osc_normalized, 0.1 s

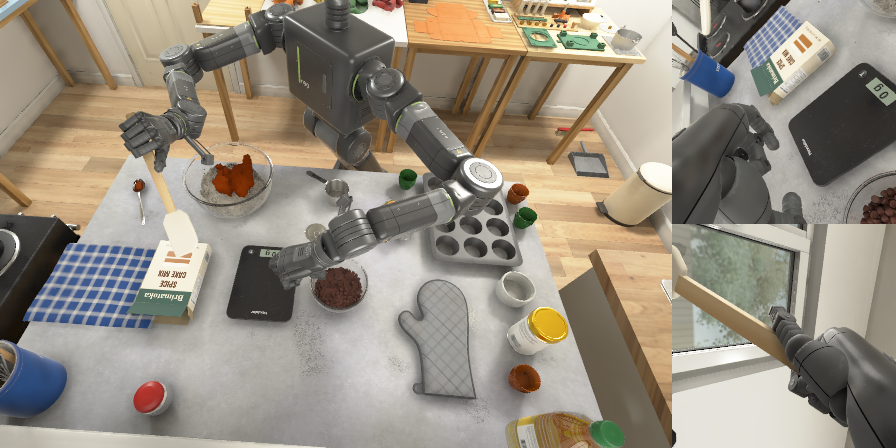R 616 66 384, 99 11 -2, -7 71 70, 0, tips 67 96 77, 22 43 63, 6 45 54, -12 42 47, -28 38 47. L 449 408 183, 4 4 -100, -69 73 0, 29, tips 16 -16 107, 16 -77 108, 6 -44 75, -10 -41 66, -22 -39 59. Base. Camera 628 693 865, -41 -41 -82, -75 66 4

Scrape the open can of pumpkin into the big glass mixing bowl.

[0.005, 0.005, -0.002, 0.000, 0.000, 0.000, 1.00, 0.000, 0.000, 0.000, 0.000, 0.000, 0.000, 0.000, 0.000, 0.000, 0.000, 0.000, 0.000, 0.000, 0.000, 0.000, 0.004, 0.005, -0.004, 0.000, 0.000, 0.000, 0.39, 0.000, 0.000, 0.000, 0.000, 0.000, 0.000, 0.000, 0.000, 0.000, 0.000, 0.000, 0.000, 0.000, 0.000, 0.000, -0.013, -0.013, 0.011]
